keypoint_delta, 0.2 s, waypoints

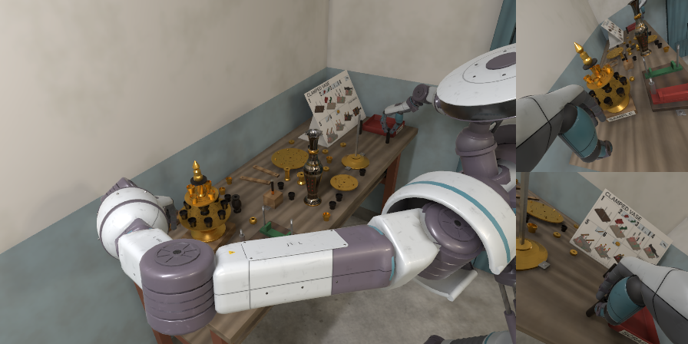R 607 905 1667, -5 100 6, -76 -8 64, 7, tips 22 46 152, 30 72 154, 5 75 154. L -342 780 858, 0 100 0, -20 0 -98, 43, tips 21 -26 153, 30 -89 155, 5 -90 155. Base. Camera 983, -4 56 83, 100 7 0

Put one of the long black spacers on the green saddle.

R500500500494499504505500495t500506498i499497499m500495498 L500500500499500495501500504t500500500i500500500m500500500 B500500500
